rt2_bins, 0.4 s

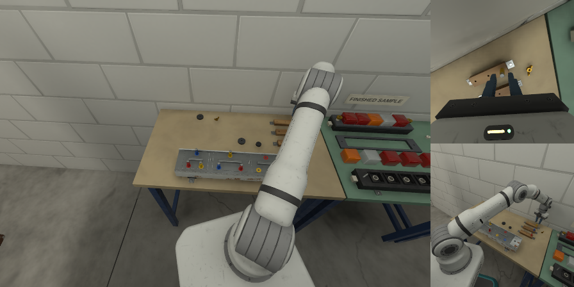R 583 -484 74, 0 0 -100, -63 -77 0, 26. Base. Head -15 52. Camera -3 130 747, 60 -17 -78, -27 -96 0

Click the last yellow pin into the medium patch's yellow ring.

0 128 129 109 128 128 128 196 128 128 128 128 128
